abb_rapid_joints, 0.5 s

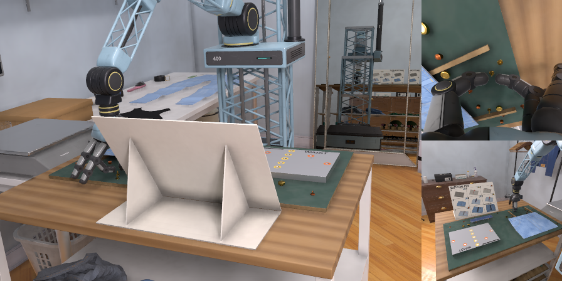R joints 7 62 -1 76 1 42 17, 853 -102 30, 0 0 -100, 90 -43 0, 12, tips 0 -19 158, 30 124 157, 0 16 160, -30 124 157. Torso joints 580. Base. Camera 1952 777 520, -86 -43 -29, -43 90 -7
MoveAbsJ [7.0,61.5,-0.7,76.5,1.1,42.1,17.2], vmax, fine, tool0;
g_MoveTo 11.8;
Set_thumb [0.0,-18.8,158.2];
Set_index [30.3,124.3,157.0];
Set_middle [0.0,16.4,159.9];
Set_ring [-30.3,124.3,157.0];
Set_torso [580.0];
Set_base [0.0,0.0,0.0];

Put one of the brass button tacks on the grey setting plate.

MoveAbsJ [7.0,62.6,-0.7,76.0,1.2,41.4,17.2], vmax, fine, tool0;
g_MoveTo 12.3;
Set_thumb [0.0,-19.0,158.3];
Set_index [30.3,124.1,157.6];
Set_middle [0.0,17.0,160.1];
Set_ring [-30.3,124.1,157.6];
Set_base [0.1,0.0,0.0];
